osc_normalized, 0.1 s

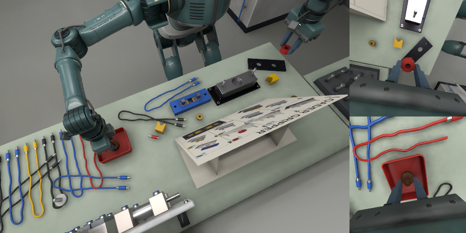R 429 -545 45, 1 1 -100, -100 -1 -1, 30. L 383 194 147, 0 0 -100, -100 0 0, 34. Base. Camera 693 -380 667, -39 13 -91, 40 92 -4

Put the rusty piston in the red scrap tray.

[0.014, 0.015, 0.076, 0.000, 0.001, 0.063, 0.45, 0.000, 0.000, 0.000, 0.000, 0.000, 0.000, 0.99, 0.000, 0.000, 0.000]
